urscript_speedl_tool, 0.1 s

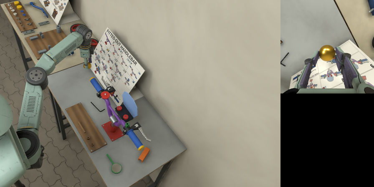R -175 1142 1106, 5 100 3, 2 -3 100, 48. Base. Camera 1263, 11 78 62, 99 -14 0

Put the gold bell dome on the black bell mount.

speedl(in_tool([-0.133, -0.149, -0.174, 0.12, 0.02, 0.30]), a=5)
rq_move(172)
set_base([0.000, 0.000, 0.00])
